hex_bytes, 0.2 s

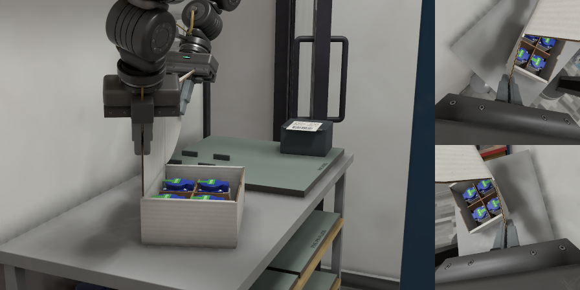R -81 230 1241, -23 84 -48, -91 -2 40, 2. L -120 231 926, -7 90 43, 99 1 14, 2. Base. Camera 424, 0 24 97, 100 0 0

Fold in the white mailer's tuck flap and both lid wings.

7FA7C98027E680C831FFF80080B80280C7F87CFFF7800800800
